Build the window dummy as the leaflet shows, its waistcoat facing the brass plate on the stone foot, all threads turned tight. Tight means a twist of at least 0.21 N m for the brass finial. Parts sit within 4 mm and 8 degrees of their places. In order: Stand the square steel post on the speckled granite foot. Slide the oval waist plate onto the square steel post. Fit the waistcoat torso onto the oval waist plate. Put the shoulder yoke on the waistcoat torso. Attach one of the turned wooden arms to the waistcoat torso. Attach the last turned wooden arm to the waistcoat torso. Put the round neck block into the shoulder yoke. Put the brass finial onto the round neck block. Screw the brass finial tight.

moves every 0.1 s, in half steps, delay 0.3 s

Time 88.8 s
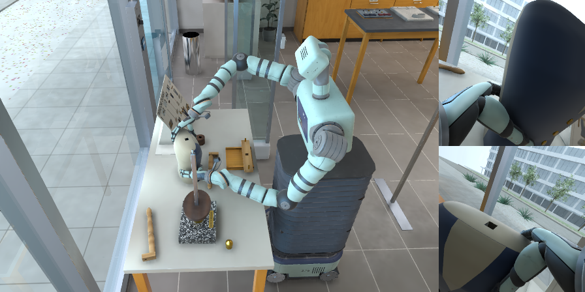C540 R459741553497593462407484468081t512484600i517593602m503590605e529676627 L468769532463534587592500539080t511508604i517408603m503410605e574761476

R523398497500510500500 L513398498500512500500
R524396498499510501500e523442503 L513394498500514500500
R524392498500510503500e527440501 L514388497501514501500
R525392497500512503500e528444500 L514388497501512501500
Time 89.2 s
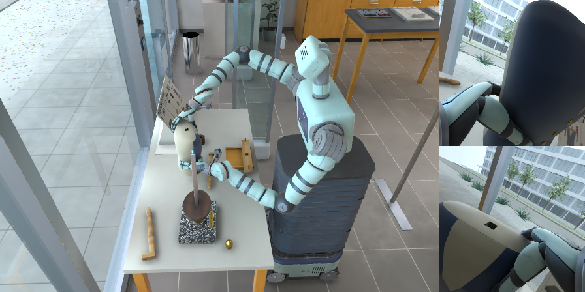C540 R461726553496593463405484472081t512483600i517593602m503590605e533666629 L469753532466535588593500536080t510508604i517408603m503410605e570758469

R525392497500512500500t498517503m501491501 L514390497500512500500
R525390497500510500500 L513388498500514500500
R525392497500510503500 L513388498500514500500t505483503i501510503m500510501
R525392497500512503500 L514390497500514500500
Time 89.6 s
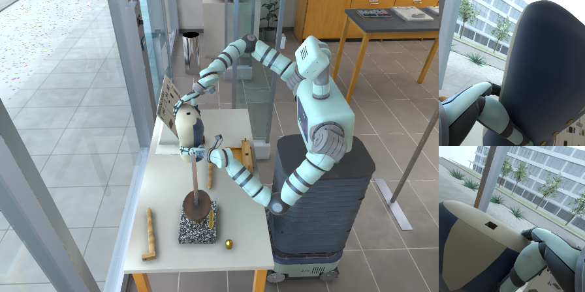C540 R465704553492593463403484480081t512483600i517593602m503590605e539653630 L471731531474534590596500528080t511508604i516408602m503410605e561751462

R525392497500512503500 L516390498500514500500
R527392495500512503500t499515504 L516390498500512500500
R525392494500512503500 L514390500503512500500
R525392494500510503500 L513390498501514499500
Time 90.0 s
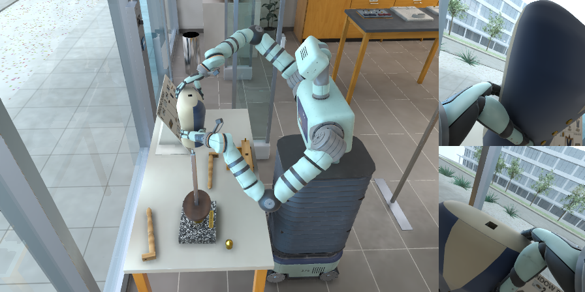C540 R470681553489593464402484488081t511484601i517594601m503591605e546642630 L474708530483535592598500519080t511508604i516408602m503410605e551739457

R527392495500510503500e525458469 L514390497500514500500
R527394495500512503500 L514392497500512500500
R525402494501510501500 L513400498500512500500t506483503m500510501
R521416496501508501500 L511414500500510500500
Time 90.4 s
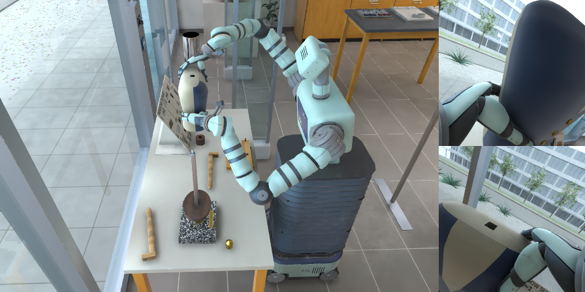C540 R475658553486593465401484497081t511483600i517593602m503590605e552634626 L477686530491534593600500510080t511508604i516408602m502410605e541724454

R514440497499506501500 L508438500500506500500
R511462497 L506460500500504500500
R507480499 L503478503
L503490503
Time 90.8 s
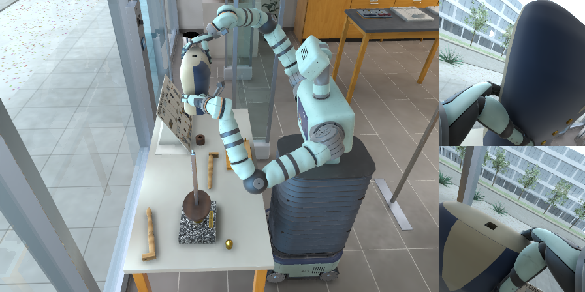C540 R479638552483593467401484505081t511483600i517593602m503590605e557626619 L479665529498535594600500502080t511508604i516408602m502410605e535708453

R504498499501500501500
hold
B500501500
B500508500
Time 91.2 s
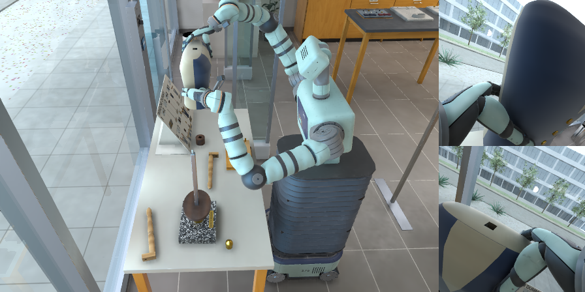C540 R480633552483592466401484507081t511483600i517593602m503590605e558624617 L480660529500535594600500500080t511508604i516408602m502410605e534704453

B500521500
Rt500515503 B500536501
B500547501
B500554501
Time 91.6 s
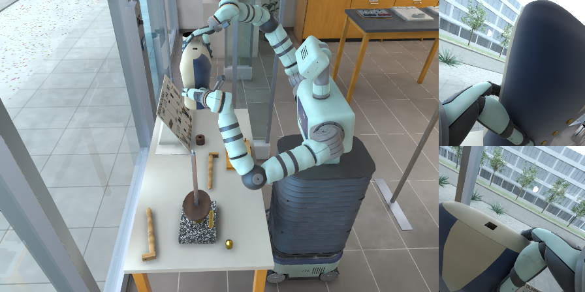C540 R480633552483593466402484507081t511483600i517593602m503590605e558624616 L480660529500535594600500500080t511508604i516408602m502410605e534704452

L503496491 B500558501
B500556501
B501549500
B501539500
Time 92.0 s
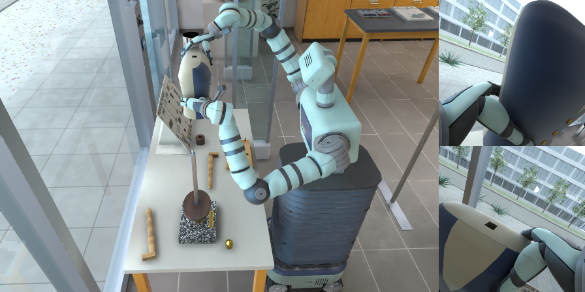C540 R481633527483593467401484506081t511484601i517593602m503590605e559624589 L481660504499534594600500501080t511508604i516408602m502410605e536704426

B500526500
B500512500
L503496514500502500500
hold
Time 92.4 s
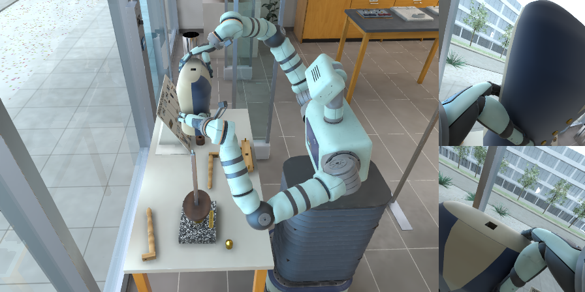C540 R482633508483593467401484506081t511484601i517593601m503590605e559624575 L481660485499534594600500501080t511508604i516408602m502410605e536704411

Ri500487504m501490502
hold
hold
hold
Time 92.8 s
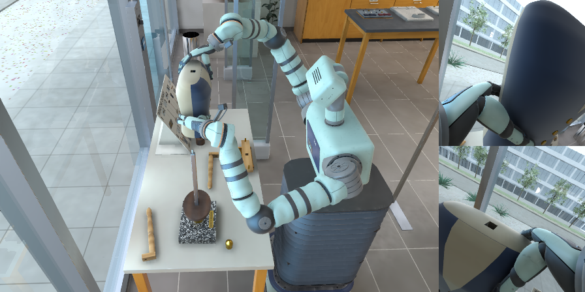C540 R482633508483593466401484507081t511484600i517593601m503590605e559624572 L481660484500534594600501500080t512508604i516408602m502410605e536704408

L504496501
Le497506509
hold
R503498497
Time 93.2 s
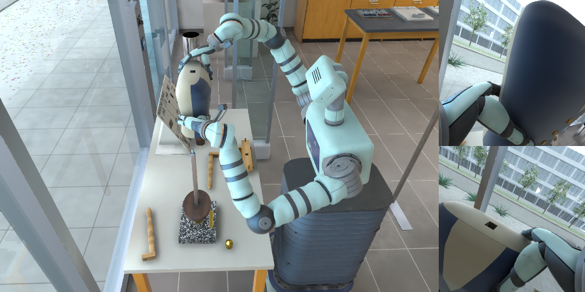C540 R482633506483593467401484507081t511484600i517594602m503590605e559624572 L481660483500534594600501500080t512508604i516408602m502410605e536704408

R501498487 L500496492
R500498477 L497496480
R495500459t499513503m501489501 L493498462
R491500441 L490498445
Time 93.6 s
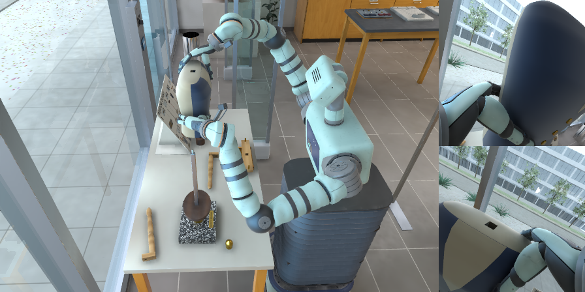C540 R482633507483593466401484507081t511484600i517593602m503590605e559624572 L481660484500534594600501500080t512508604i516408602m502410605e536705409

R486498425500500503500 L485496429
R486498417 L482496421499502499500
R488500421499500501500 L485498424
R489500431 L487498434t505484503i502509503m500511502
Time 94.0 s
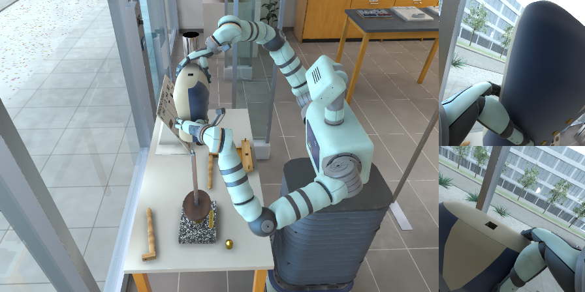C540 R480633499483593467401484507081t511484600i517593602m503590605e557624564 L479660476500534594600501500080t512508604i516408602m502410605e538705405

R494500452 L491496455
R498500473500500503500 L496496476
R501498487 L498496490
R501498496
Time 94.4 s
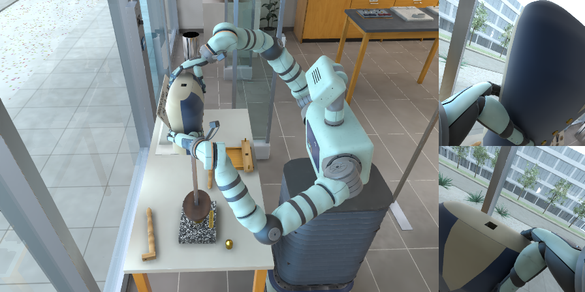C540 R476633482483593467401485507081t512484600i517593602m503590605e553626547 L475660459501534594600500499080t512508604i516408602m502410605e541704398

hold
hold
R507504499 L506500503
R513508498 L513506501
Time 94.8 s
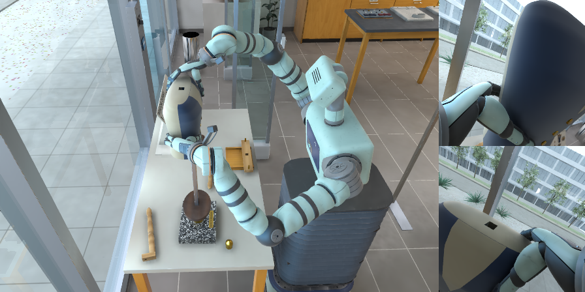C540 R475633479482593467402484508081t512484600i517593602m503590605e552628542 L474660455501534594600500499080t511508604i517408602m502410605e542703397

R520512497500498500500 L520510503501500499500
R524514498501498499500 L525512503
R521512498 L523510503500500497500e508520497
R516508498 L516506504
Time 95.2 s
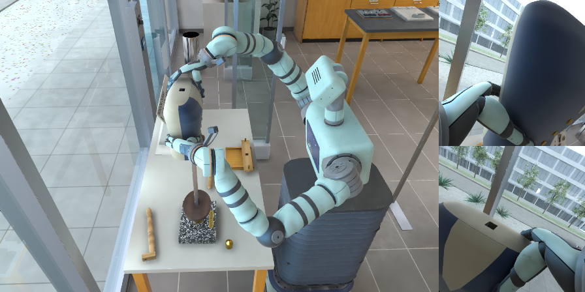C540 R476634478482593467402484508081t511484600i517593602m503590605e553627543 L475661455501534594600500499080t511508604i517408602m502410605e542704396

R508504500 L507504504
hold
hold
L503496503
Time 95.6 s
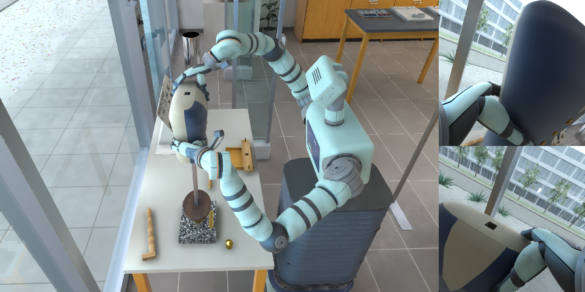C540 R480636477484593467401485507081t511484600i517593602m503590605e554626546 L479664455500534594600499500080t511508604i516408602m502410605e545708394

L504496504500500500500
R507502501500498503500 L504498504
R506506503 L504502504
R504514501 L506510506500498500500
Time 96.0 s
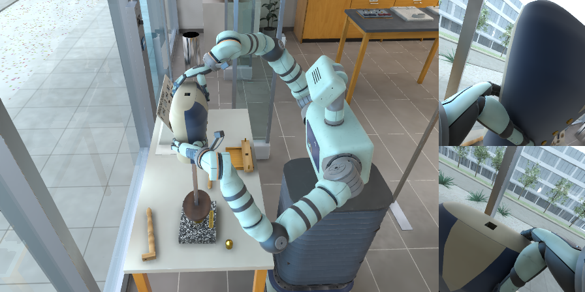C540 R479637478484593467401485507081t511484600i517593602m503590605e554626546 L479664455501534594600499500080t511508604i517408602m502410605e545708394

R504520501499498501500 L504516504
R504520501 L504516504
R504518501 L503516506
R503512503 L503510506
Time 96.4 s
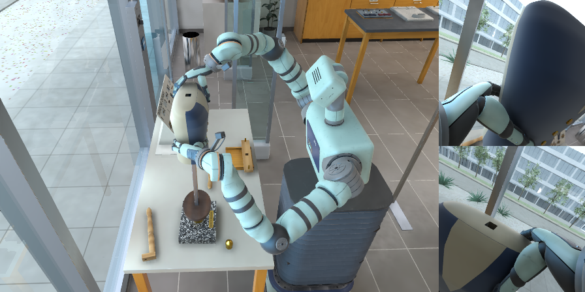C540 R480638478483593467401485507081t511484600i517593602m503590605e553626548 L480666455500533594600499501080t511508604i517408602m502410605e546710394

R501508501 L501504504
hold
L499504504
R499506499
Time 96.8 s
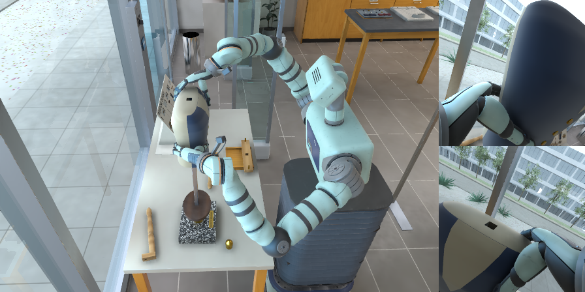C540 R480642478483593466401485506081t511484600i517593602m503590605e553626550 L480669455499533594600500501080t512508604i517408602m502410605e547713393

hold
hold
R501504499 L500500506
R500500500 L499496504
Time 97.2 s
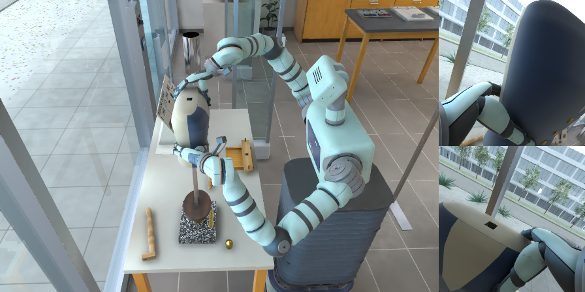C540 R480642478483593466401484506081t511484600i517593602m503590605e553626550 L480669455499533594600500501080t513508604i518408603m503410605e547713394

R499496499 L500492503
R501492499 L501490504
R504490499501500501500 L503488506
R506492500 L503490506
R504498501501500501500 L503496506
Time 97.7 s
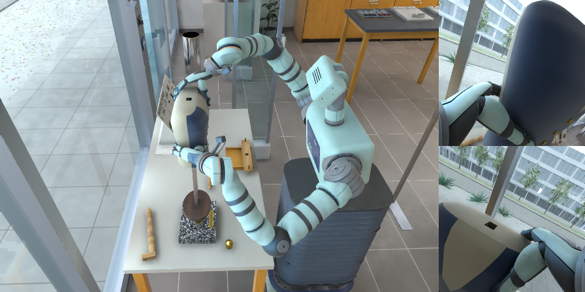C540 R480642478484593466401485506081t511484600i517593602m503590605e553626550 L480669455499533594600500501080t512508604i517408602m502410605e547712393

R501504501 L501500504501502499500
R500508500 L501504504
R501510499 L501508504
R503510500 L501506504
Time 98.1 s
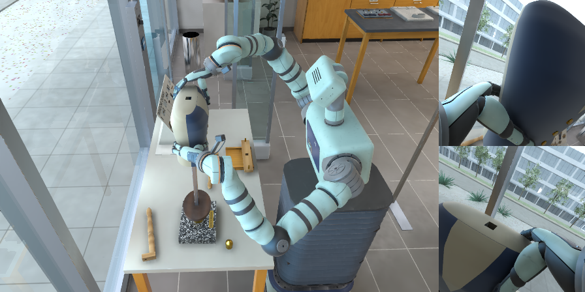C540 R480640478484593467401485506081t511484600i517593602m503590605e553626549 L480668455499533594600500501080t512508604i517408602m502410605e546711394

R504506501 L504504504
L504500504
hold
hold
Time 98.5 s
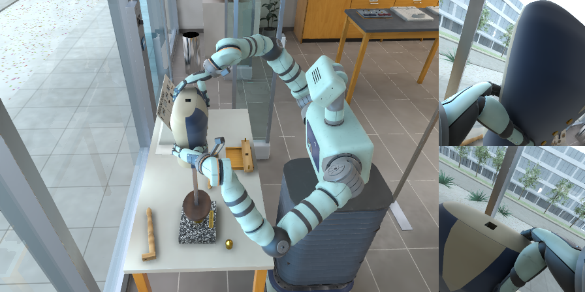C540 R479642478484593467401485506081t511484600i517593602m503590605e553626549 L479670455500533595600499500080t511508604i517408602m502410605e547713394

R501512501 L501510504499500499500
R501528501 L501524504
R501548501 L503544506
R504566501 L504562504e519554513
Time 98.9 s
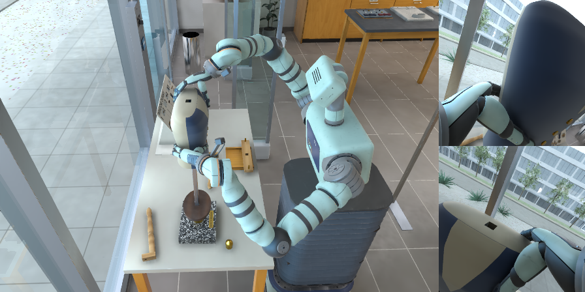C540 R480643478484593467401485506081t511484600i517593602m503590605e553626549 L480671455500533594600499500080t511508604i517408602m502410605e547713394

R504576501 L504574504
R501580501 L503578506
R503582500t501513503 L503578506
R503584500 L504580504
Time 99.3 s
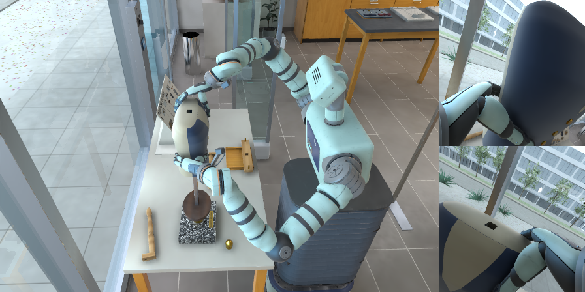C540 R480655478484593467401485506081t511484600i517593602m503590605e551628553 L480682455500533594600499501080t511508604i517408602m502410605e550721394

R503582500 L504580504e530554521
R501582501499498501500 L504580504e529552525
R503584503e480522497 L503580506
R503584503 L503580506
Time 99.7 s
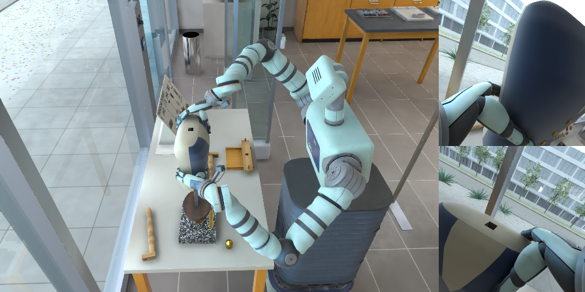C540 R479672478484593467401485506081t511483600i517593602m503590605e547631556 L480700455500533594600499501080t511508604i516408602m502410605e557733396

R503582500 L504580504
R503580500 L504578504497500500500
R503576500 L504574504
R503568500 L506566506
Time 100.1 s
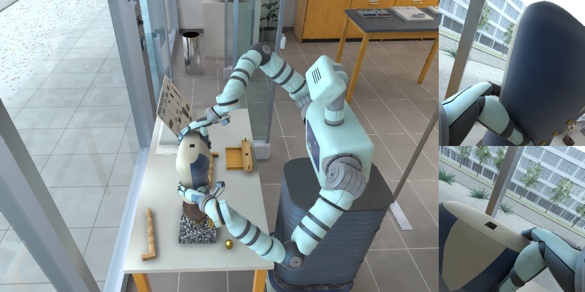C540 R479690478484593467401485506081t512483600i517593602m503590605e544635557 L480718455500533594600499501080t511508604i517408602m502410605e564743401

R503552500 L506550506
R503536500 L504532504e509516520
R503520500 L504518504e503510517
R503510500 L506508506e501504507
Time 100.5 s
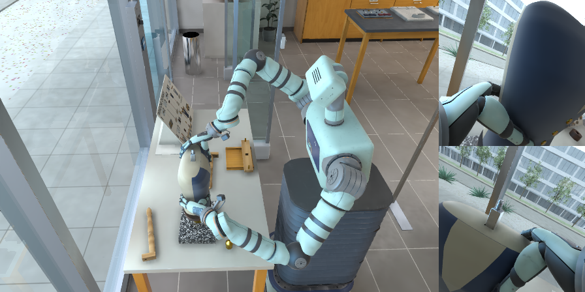C540 R479706478484593467401485506081t511483600i517593602m503590605e539641555 L480734455499534594600499501080t511508604i516408602m502410605e570750404

R503504500 Le500500503
Rt500510503i500490503m500492502 L504502504t504488503i501506502m500509501
Rt500503501i500497501m500497500 Lt501496501i500502501m500503501
Rt500499500i500501500m500501500 L503500506t500501500i500499500m500499500
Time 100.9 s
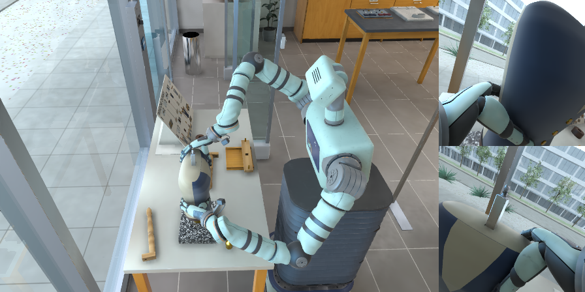C540 R479710478484593467401485506081t511483600i517593602m503590605e537644555 L480737455499534594600499501080t511508604i516408602m502410605e572752407

Rt500499499i500501499m500501499 L503500506i500499499m500499499
Rt500498499i500502499m500502499 Lt500502500i500499499m500498499
R501500501t499498498i500502498m500502498 Lt501502499i500499498m500498498
Rt501496497i500506496m501507495 Lt501505498i501494496m500495496
Rt501492494i501510492m501514490 Lt502513493i501489492m501490493
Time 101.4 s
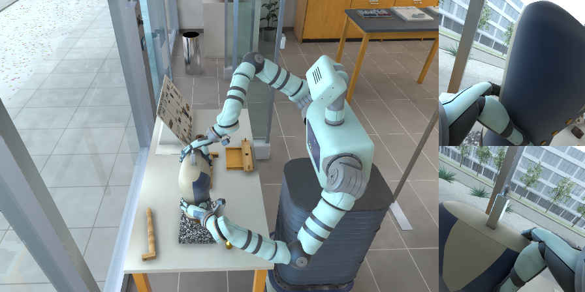C540 R479710478484593467401485506081t511481600i517595601m503591605e537644555 L480737455500534594600499501080t511510603i516405601m502408605e571752407

Rt500495496i501509494m501512492 Lt501516489i501487491m501489492
Rt502497498i501504498m500507496 Lt503511492i501492495m501492495
Lt500504496i501498499
Li501503502
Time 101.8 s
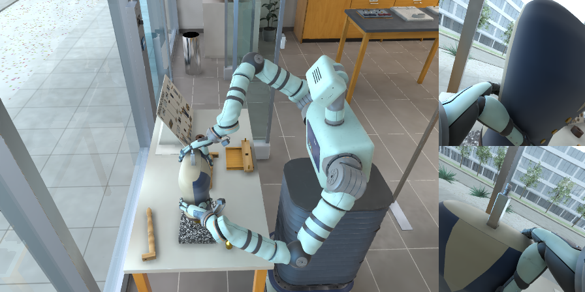C540 R479710478484593467401485506081t511477596i517600597m503598600e537644554 L480738455500534594600499500080t512515601i517401598m502403601e571752407

Rm500499500 Lt499499501i500504503
Ri500499500
Li500501501
hold
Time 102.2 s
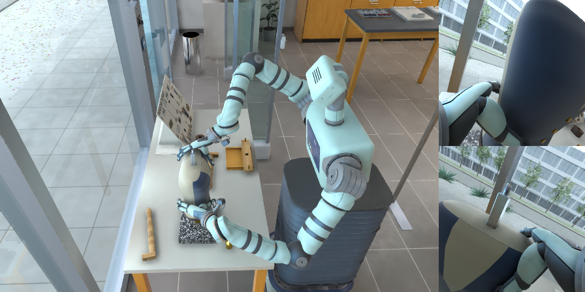C540 R479710478484593467401485506081t513474594i518604595m503605596e537644554 L480738455500534594600499501080t513526594i518394593m503396596e572752407

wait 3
R501496504 L501496504
hold
hold
R503498503
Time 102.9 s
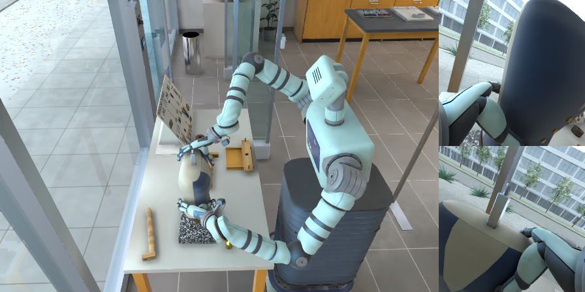C540 R479710478484593467401484506081t513474594i518603595m503604596e537644554 L480738455500534594600499501080t512525595i518397595m503396596e572752407

hold
R503496503 L503496500
R504488504 L503494494
R506480508 L501490484
R509466514 L502486469
R511454517 L505482458
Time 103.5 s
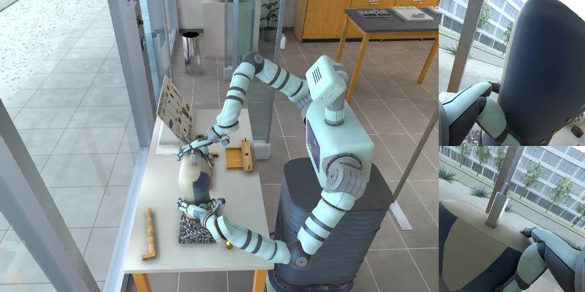C540 R479710478484593467401485506081t513474594i518603595m503604596e537644555 L480738455500534594600499501080t512525595i518397595m503396596e571752407

R514454522500504500500 L516482452
R516462527500510497500t500503502i500498502m500498502 L532484453
R519478530499518496500t500508505i500493506m500492506 L555494461
R523496534499526496500t500512507i500489508m500489508 L575504470
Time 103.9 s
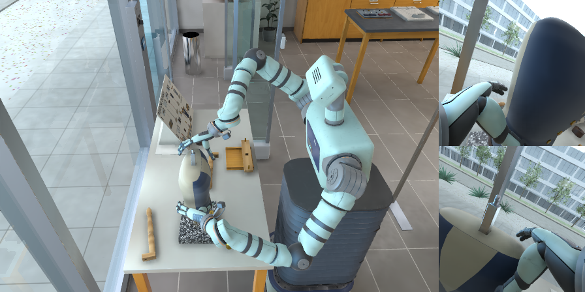C540 R480704480483593467401484506081t513474594i518603595m503604596e540640558 L480736449500534594600499501080t512525595i518397595m503396596e572750403

R524512535499530496500i500486508m500488507 L592510478e582522482
R524522535497534494500t500507504i500484506m500487505 L602512482e593524491
R524526535497536494500t500504502i500484503m500487502 L604514485
R524526535499536493500t500504502m500489501 L604516485
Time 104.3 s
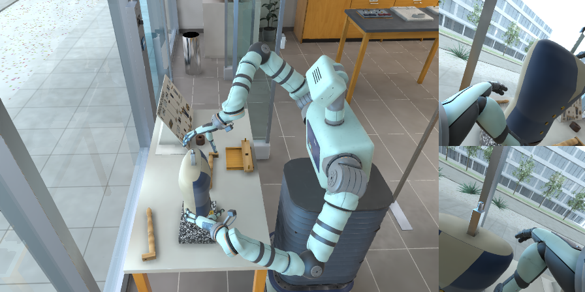C540 R484700487481593468403487519081t513480598i518599600m503598601e544636561 L491735440499534594600499501080t512525595i518397595m503396596e582751396

R526526536499536493500t500508502i500491500m500488500 L604516485
R526526536497536494500t500512502m500495500 L606516486e606504509
R524526535497536494500i500496500m500495500 L606516486e605500519
R523526537499536493500t500510500m500497500 L604516485e606490520
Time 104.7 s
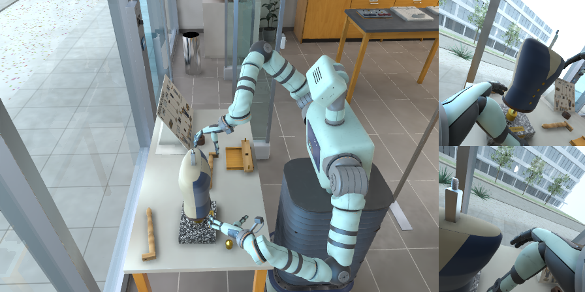C540 R489705494477593471411492544081t513488603i518579605m504583605e545634559 L513739435499534594600499501080t512525595i518397595m503396596e604755393

R523526537499536493500t500505500 L604516485e608482524
R524526535499536493500t500505500m500498500 L604516485e605478530
R526526536497536492500i500497500m500498500 L604516485e601472537
R524526535496534493500t500507500i500494500m500497500 L603516483e597466541
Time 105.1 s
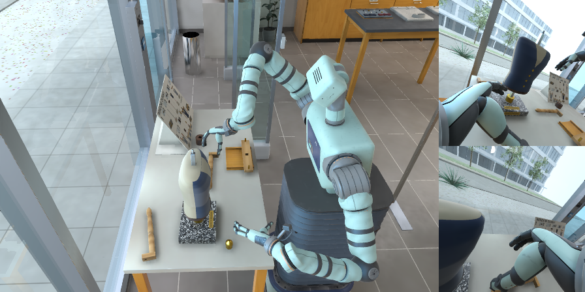C540 R495713503474594477428497569061t513501604i518574605m504575605e544635557 L539743431499534594600499501080t512525595i518397595m503396596e635753398

R523526537497534494500t500501500i500500501m500499500 L595514486
R523526537499536493500i500502500 L582512488
R524526535499536493500m500501500 L558508492
R523526534497536494500 L535504495
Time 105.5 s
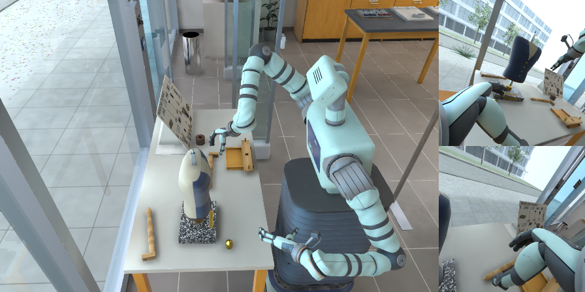C540 R499718509474594480446502584055t513505605i518572605m504573605e543636557 L558747427499534594600499501080t512525595i518397595m503396596e651748404

R522526535497536494500 L518500498
R523526537497536492500
R524524535497534492500 L501498501
R524524535497534494500 L501498501
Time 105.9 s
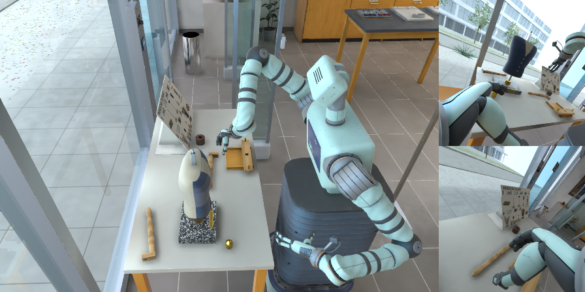C540 R504724517473595486471506596056t513505605i518573605m504573605e541639557 L571749425499534594600499501080t512525595i518397595m503396596e663742410

R523526537497536494500
R523526537497536494500
R524526535499536493500
R524526535499536493500
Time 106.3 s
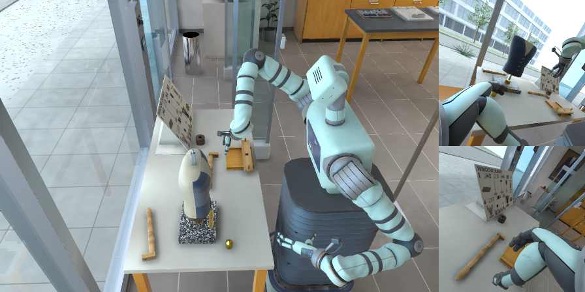C540 R509730525475596491498509600056t513505605i518574605m504573605e538643561 L572749425500534594600499501080t512525595i518397595m503396596e663741410

R523526537496536493500
R523526537496536493500
R523526537497534494500
R523526537497534494500
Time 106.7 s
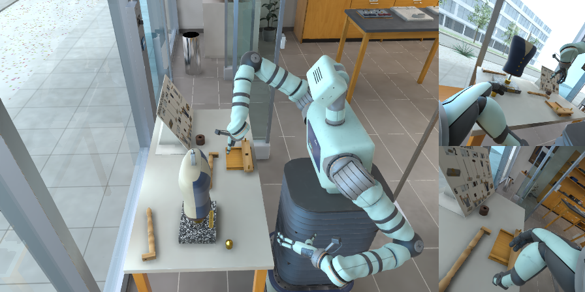C540 R514737532478597496526510596056t513505605i518574605m504573605e535648566 L572749425500534594600499501080t512525595i518397595m503396596e663741410

R524526535497536494500
R524524535499536493500
R522524535499536493500
R522526535496536493500
